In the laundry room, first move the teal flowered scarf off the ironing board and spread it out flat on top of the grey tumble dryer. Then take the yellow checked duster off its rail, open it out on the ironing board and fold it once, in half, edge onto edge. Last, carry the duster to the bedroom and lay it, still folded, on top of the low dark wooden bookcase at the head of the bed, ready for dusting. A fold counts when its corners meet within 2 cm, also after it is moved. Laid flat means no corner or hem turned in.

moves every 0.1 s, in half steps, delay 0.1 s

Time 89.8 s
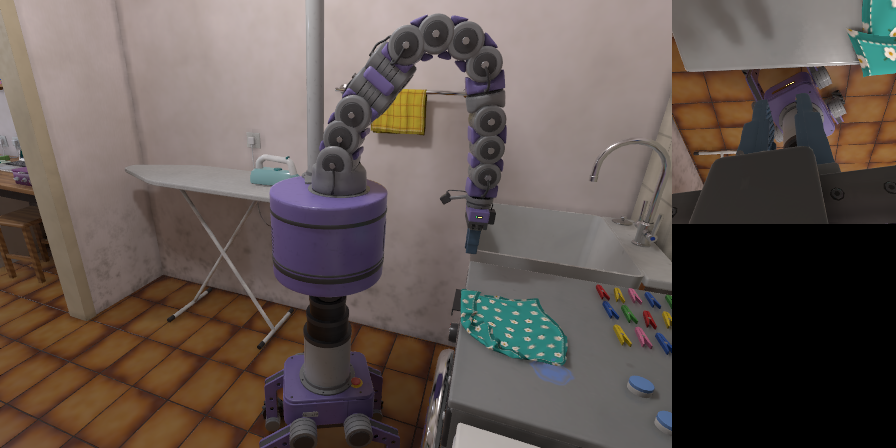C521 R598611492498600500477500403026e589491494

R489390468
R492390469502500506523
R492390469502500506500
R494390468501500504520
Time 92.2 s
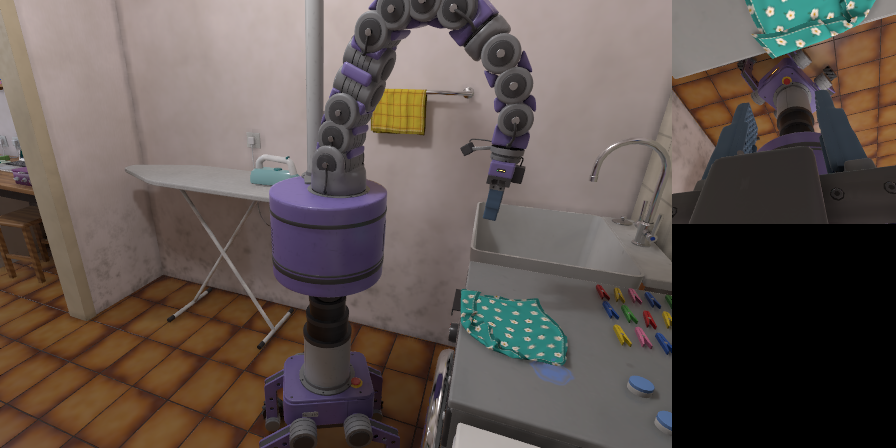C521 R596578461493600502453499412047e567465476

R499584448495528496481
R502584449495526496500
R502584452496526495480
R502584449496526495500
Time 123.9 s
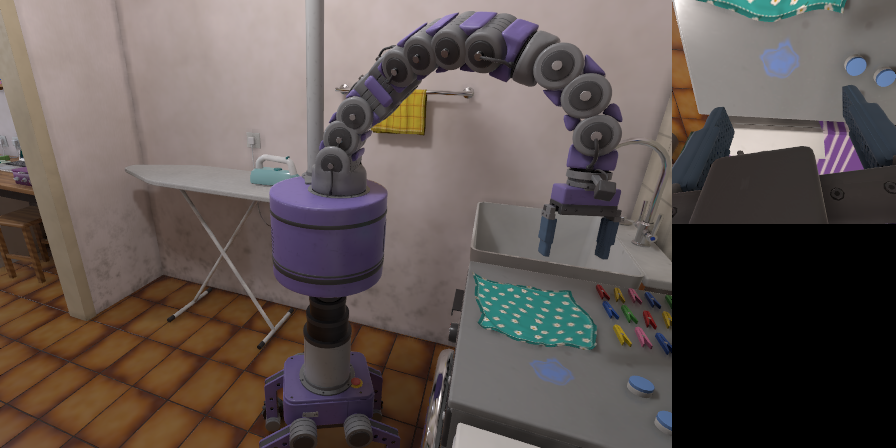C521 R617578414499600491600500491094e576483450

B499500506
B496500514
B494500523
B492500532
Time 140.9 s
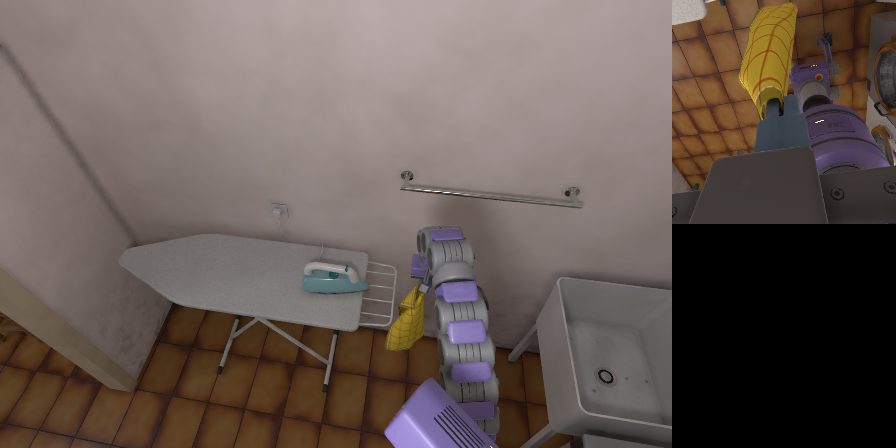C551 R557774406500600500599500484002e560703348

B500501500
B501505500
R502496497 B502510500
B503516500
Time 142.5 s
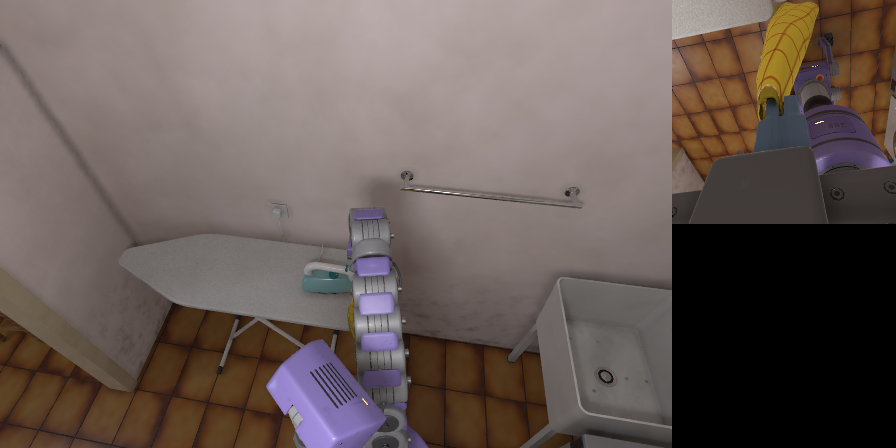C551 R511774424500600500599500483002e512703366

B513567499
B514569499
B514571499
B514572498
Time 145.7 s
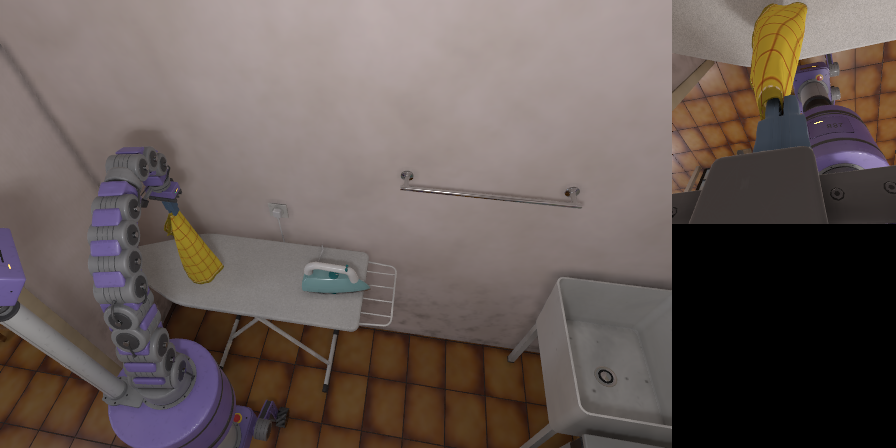C551 R355774485500600500598500481002e355703427

R497498498
R489500504
R478504513
R455512526
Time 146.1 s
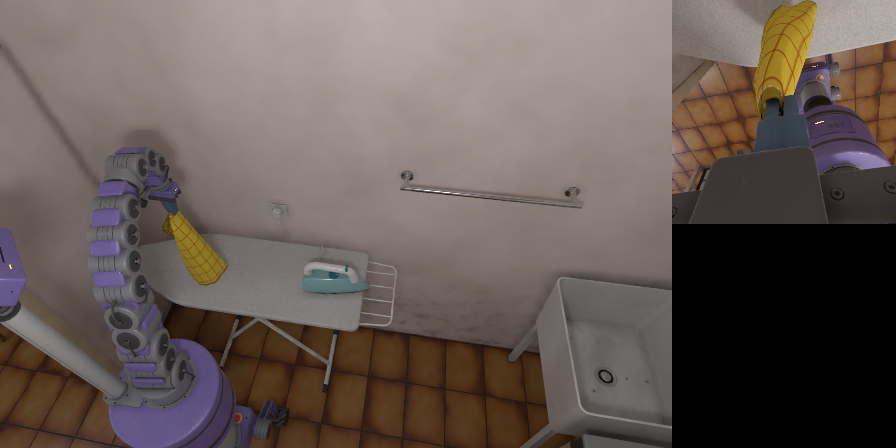C551 R353775485500600500598500481002e354703427

R434520538
R420526547
R414528551
R413526552502498501500
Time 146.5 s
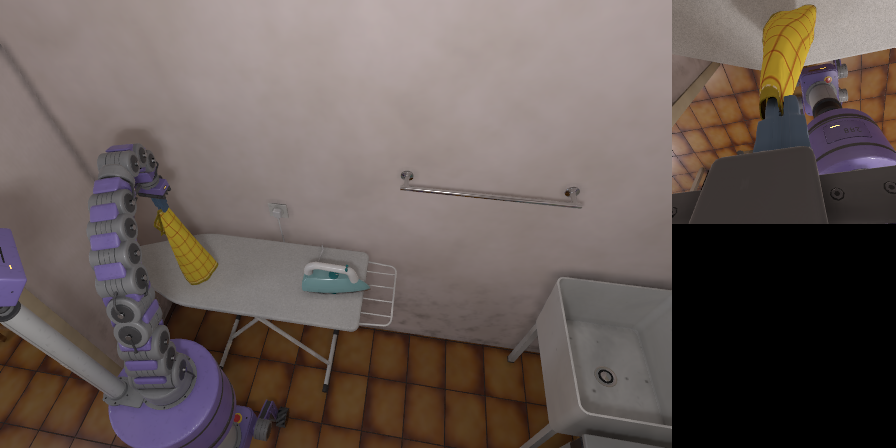C551 R340779494500600499598499481002e346708436

R413530552
R418534553
R428544549
R466566532
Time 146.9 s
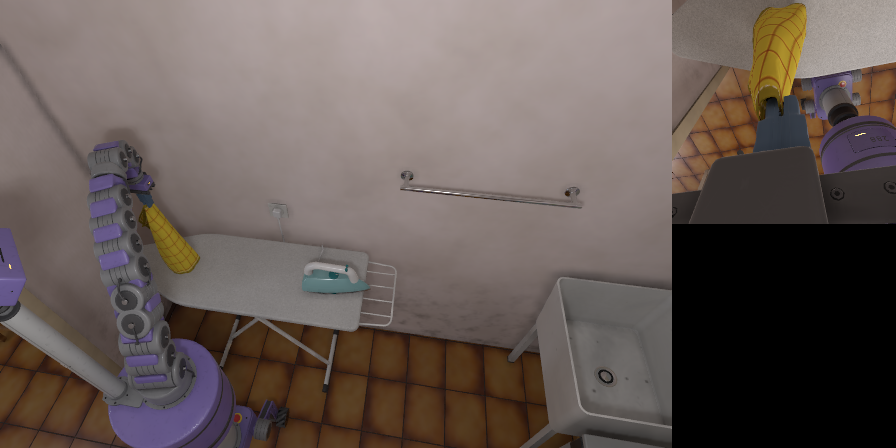C551 R321786506501600499598499482002e336719449

R508584516
R544590498
R561588488
R572584484502500504500
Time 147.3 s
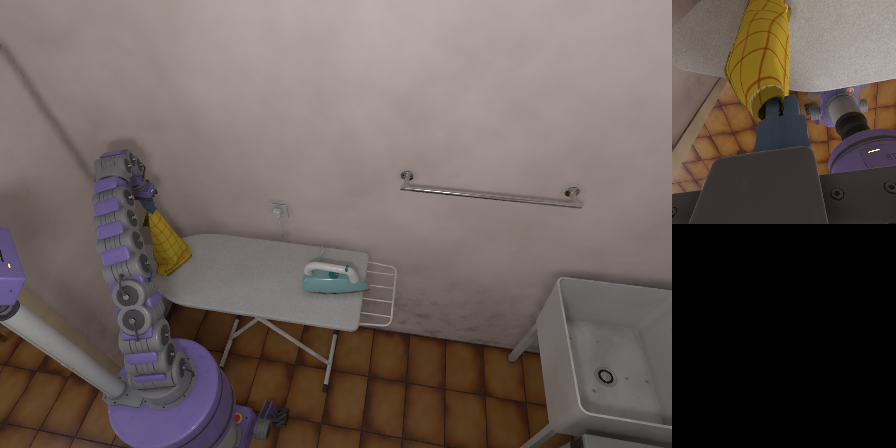C551 R319803510500600499598500482002e334727455

R573578482502500507500
R573576482502500507500
R574578485502500507500
R575578486502500507500
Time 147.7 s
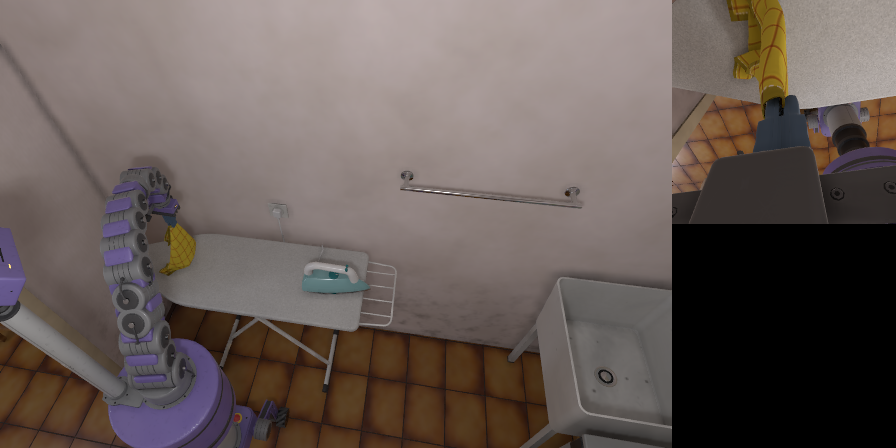C551 R334822507496600500598504482002e343730454

R575576484501500506500
R574572485502500507500
R575572484503500510500
R579568484504500511500
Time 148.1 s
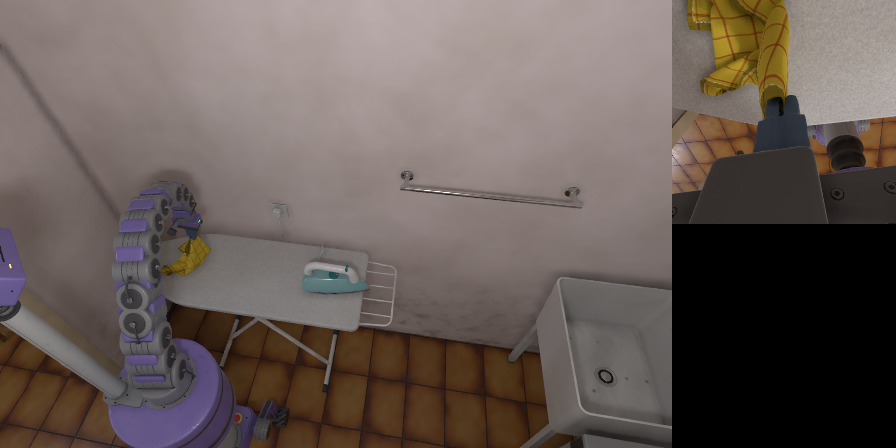C551 R352841504490599502598510482002e361739458

R579568482502500511500
R579566484503500512500
R581564486504500511500
R582564484504500511500
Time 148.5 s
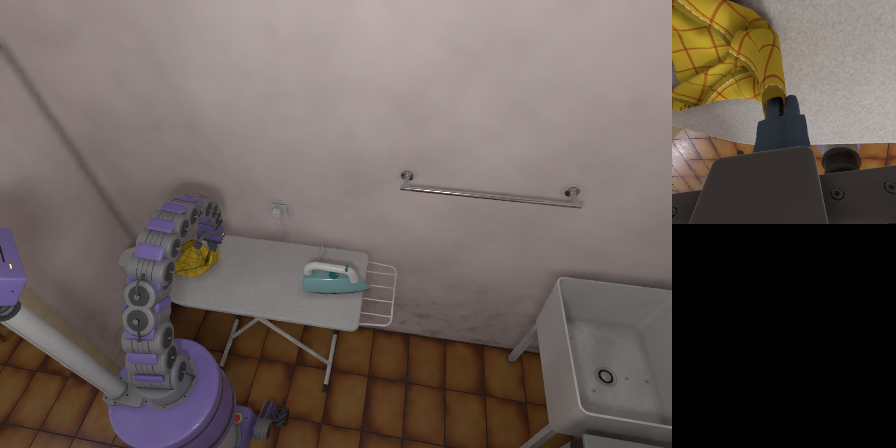C551 R366855501482598503597518482002e376747459

R582566481503500512500
R582562481502500514500
R583558482502500517500
R583558482504500518500
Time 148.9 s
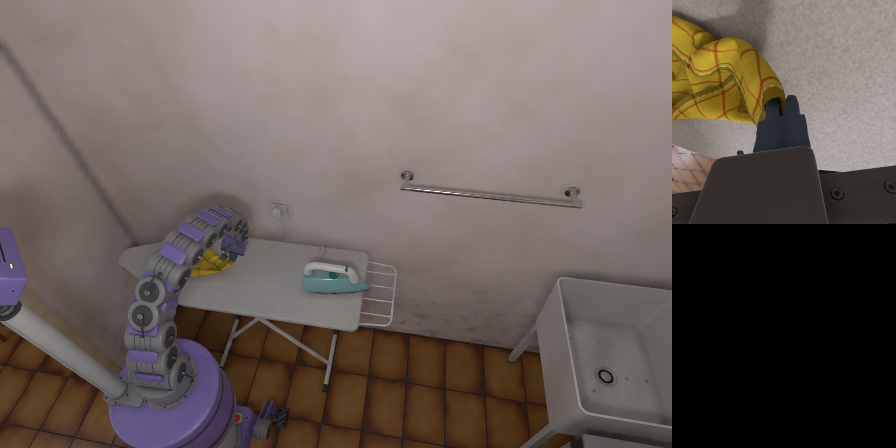C551 R384869498472596505594528483002e397760459

R583556482505500516500
R576546482503500512500
R566534485501500508500
R561526486
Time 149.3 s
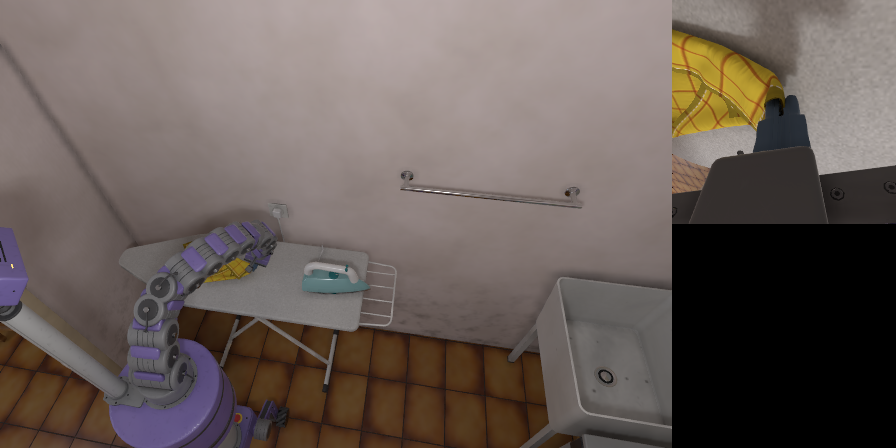C551 R401881495460591507590541484002e414776455

R556518489
R544512491
R530508490
R515502496
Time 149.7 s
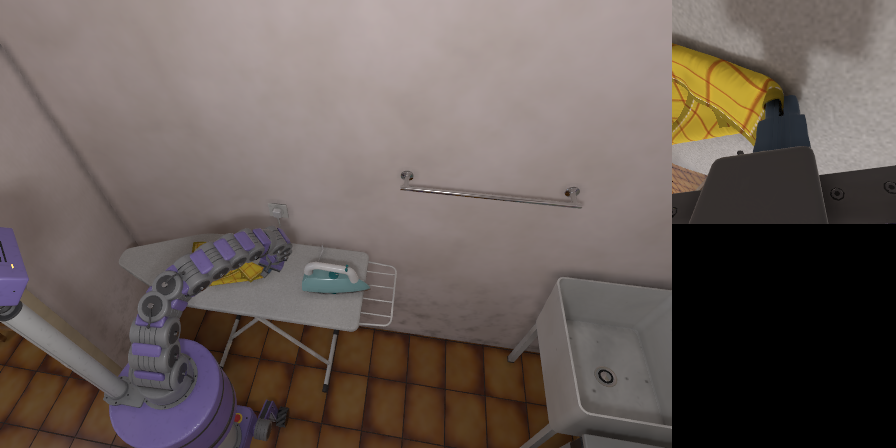C551 R414886492458591507589542484002e420783454

hold
hold
R498496499
R498496499500500500508
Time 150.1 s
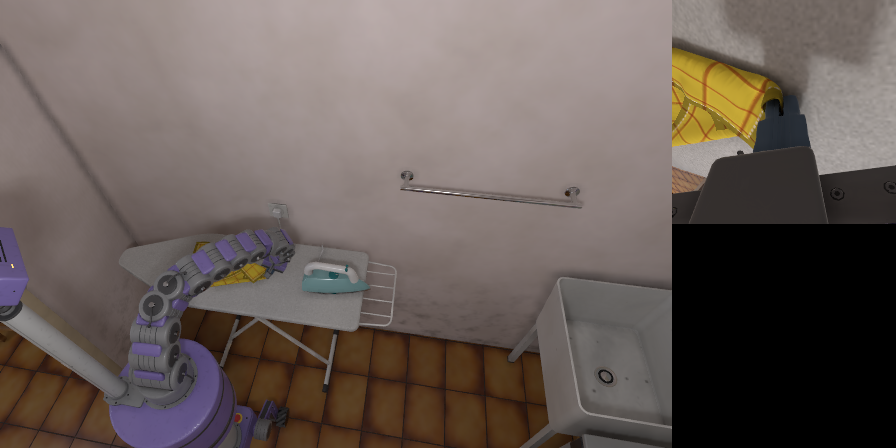C551 R416887492459591507589542484002e420784454

hold
hold
hold
R500496497500500500508
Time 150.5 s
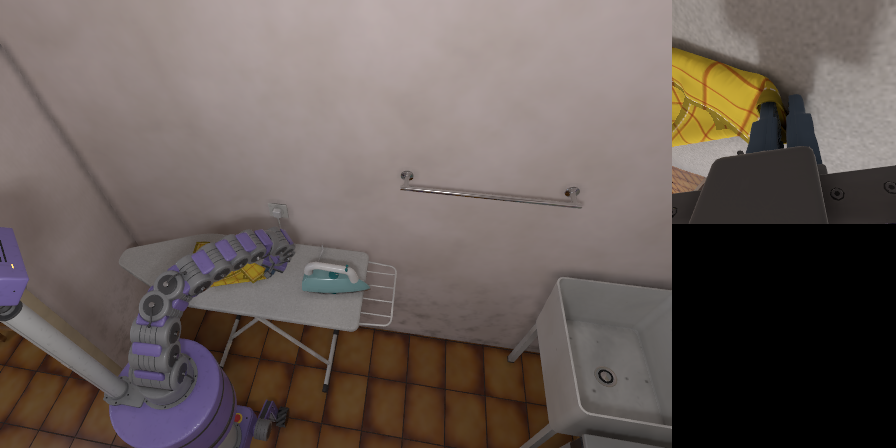C551 R416887492459591507589542484010e420784454

hold
R498498499
hold
R497494498
R497484498
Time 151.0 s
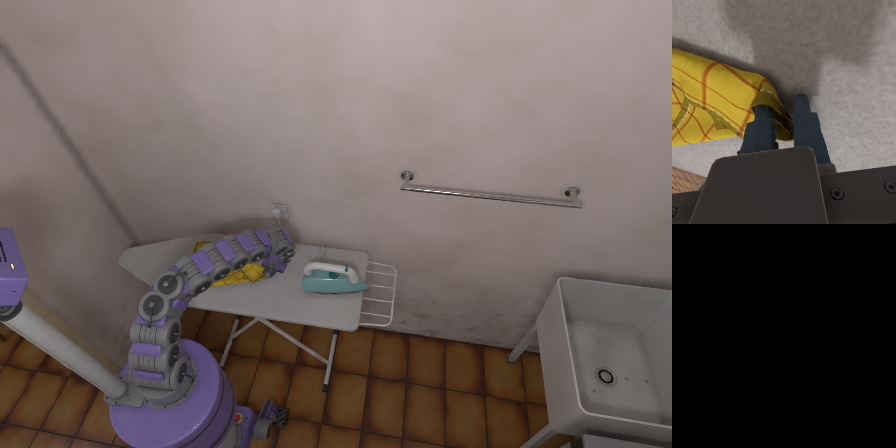C551 R416887492459591507589542484018e421784454

R498470499
R498444496
R495422494501500498506
R483410482500500497500
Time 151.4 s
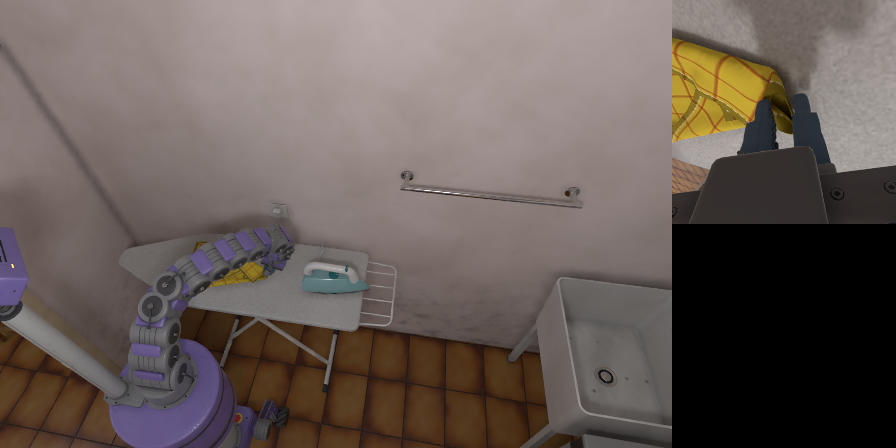C551 R416881492459591507589542484018e421779453

R468406473498498493514
R458410463496496489500
R451414458494496491507
R451416458494496491500
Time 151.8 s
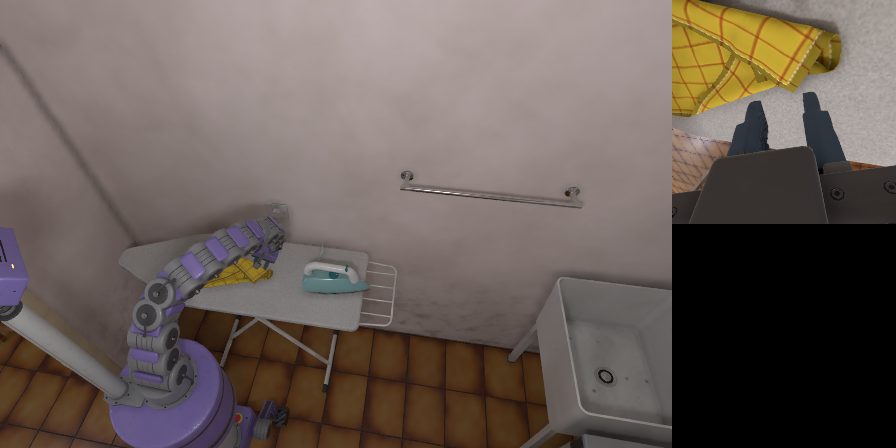C551 R410862487464593506592537484032e419759444

R450414460496496489508
R447414458496494489500
R448416456494494491508
R448416459494496491500
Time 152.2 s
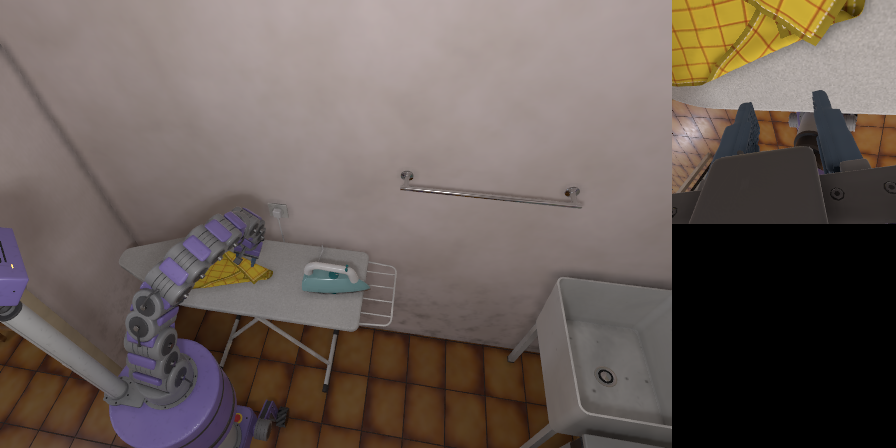C551 R400844479472596503595529486047e409740436

R448414459494496491507
R447414458494494491500
R447414460496496489508
R450414460496496489500
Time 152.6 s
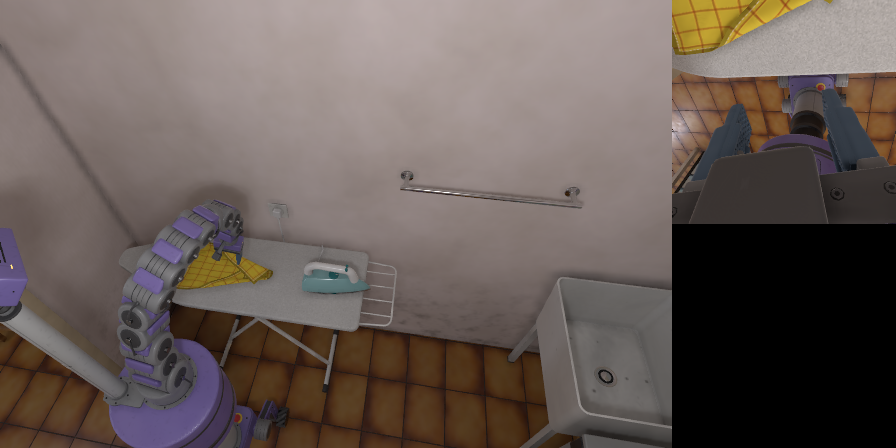C551 R389826470479598499597521489062e395724426

R450414457494496491507
R448414459494494491500
R448414459494494491508
R448416459494496491500
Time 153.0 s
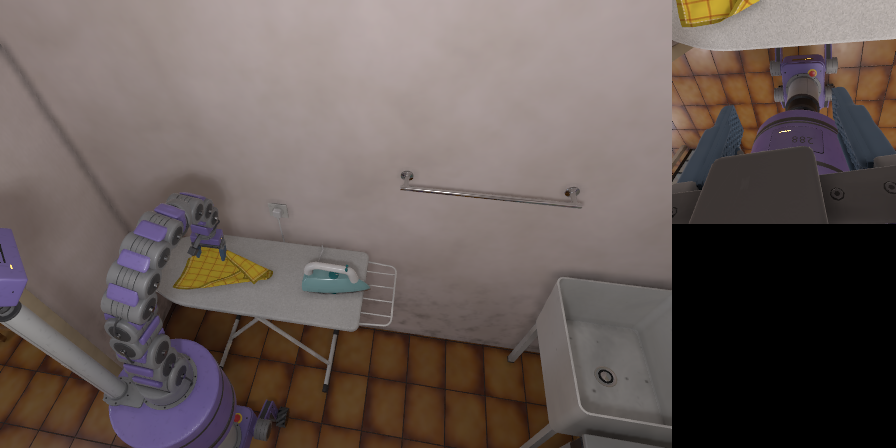C551 R379808462488599497599512491078e380710415

R450416460494496491506
R452420461494496491500
R458428466494496491500
R469448474
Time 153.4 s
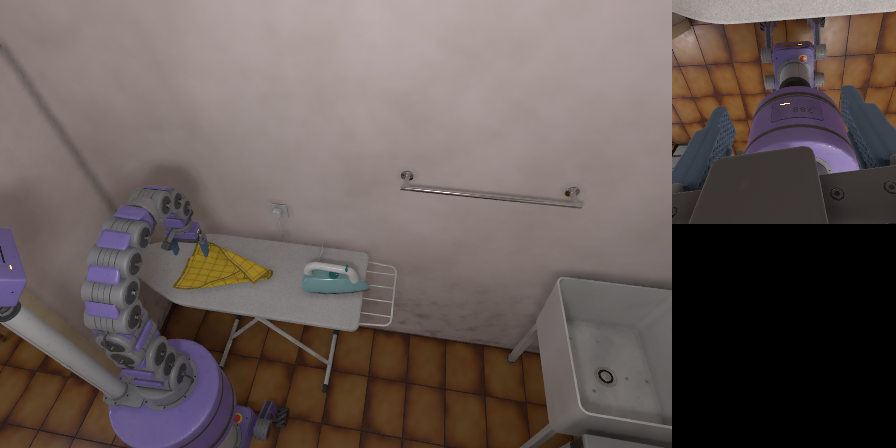C551 R368788453497600494600502494092e363700402

R480470483497498498500
R490486493
hold
hold
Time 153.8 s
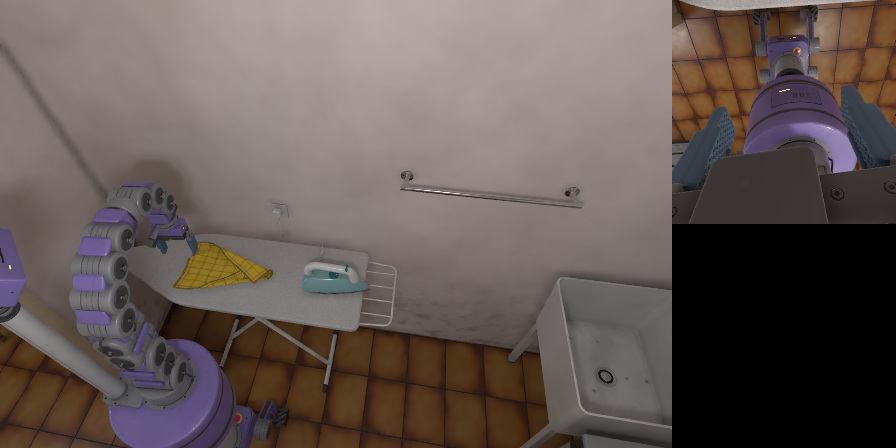C551 R364783450500600492600500495092e360698400

hold
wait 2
R504498495
R505498496
hold
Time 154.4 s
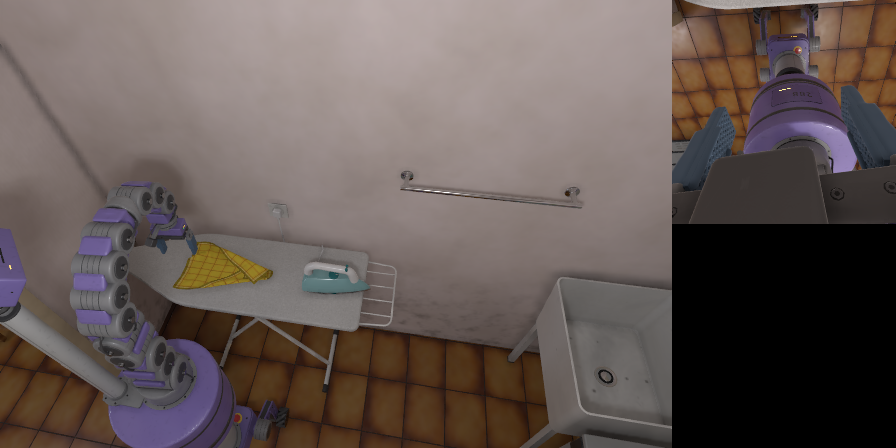C551 R364783450499600492600500495092e361698400

hold
hold
R503508502500498500500
R504522511500494500491
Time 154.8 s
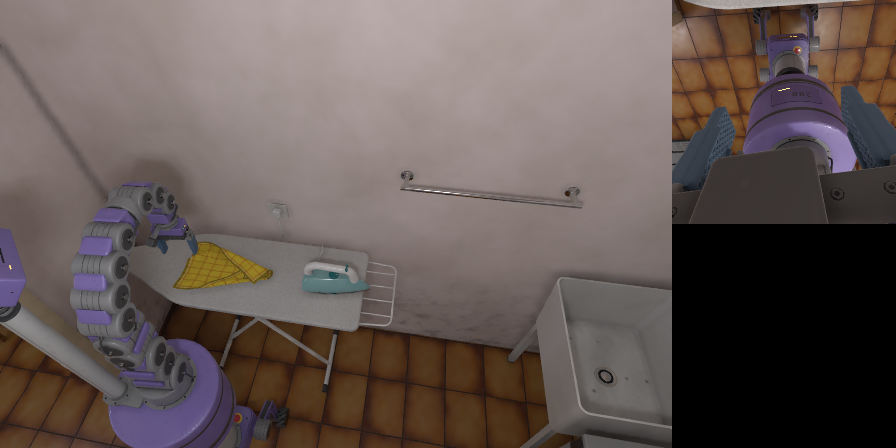C551 R365783450499600492600500495092e361698400

R506546525500490500500
R508566536503486500485
R508580543503482500500
R510584547504480501487
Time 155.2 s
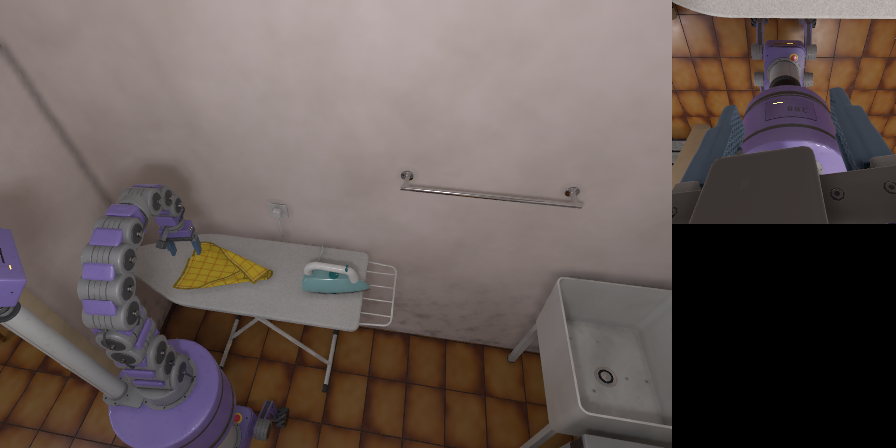C551 R366795457500600492600500504072e362702408

R510588550504478501500
R512590551504478501488
R509590552506480499500
R508592549506480499488
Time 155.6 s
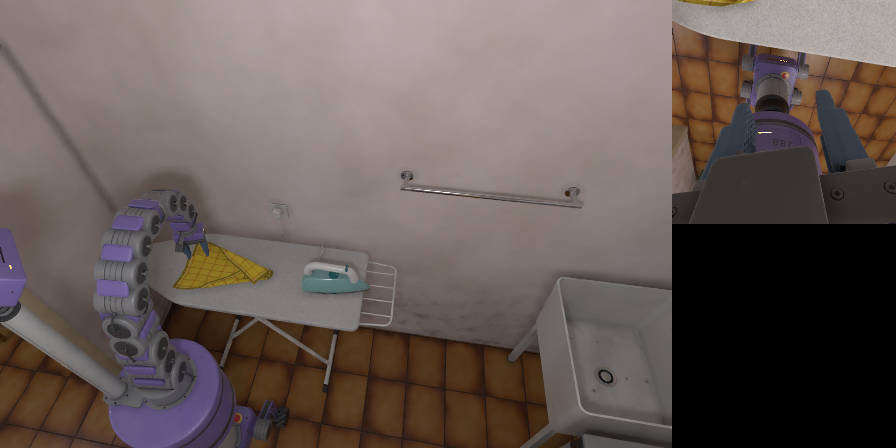C551 R368814468501600493598501519051e366712423

R510588550506478499500
R510590550504478501487
R510590550504480501500
R510592550506480499487
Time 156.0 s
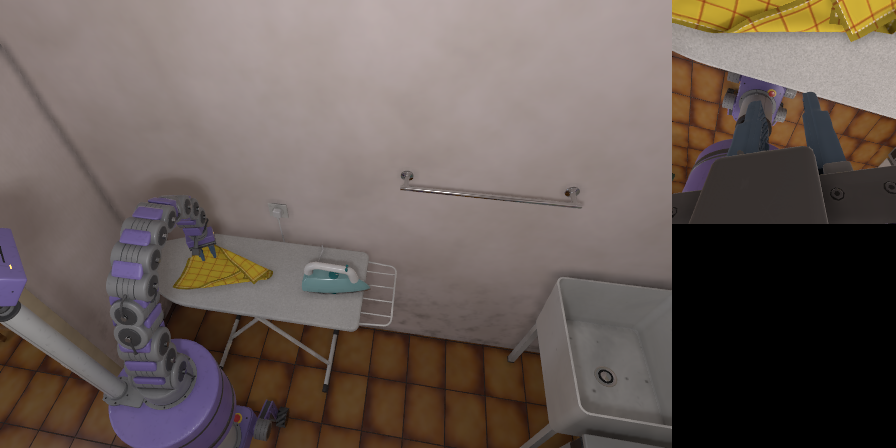C551 R370835479501600495594500534030e368725439

R512590551506478499500
R509588552504480501488
R510588553506480499500
R510588550506478499489
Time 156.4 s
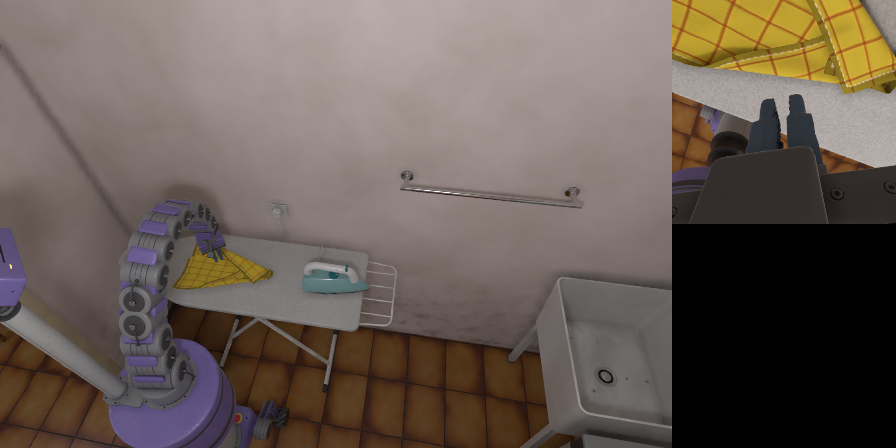C551 R372855490501600498588500548008e371741453

R508586543504480501500
R507580538504484501500
R505570524504490501500
R503562510
